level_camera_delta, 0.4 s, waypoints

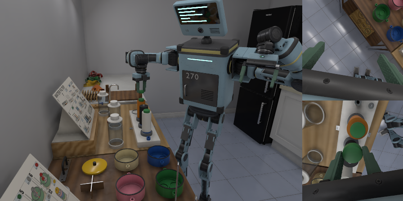R -62 377 1264, -1 100 0, 80 1 60, 39. L 453 199 811, -28 90 -34, -79 -1 62, 110. Base. Camera 654, 0 33 94, 100 -1 0

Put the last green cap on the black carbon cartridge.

R520529434501499501494 L500500500499500501500 B500500500
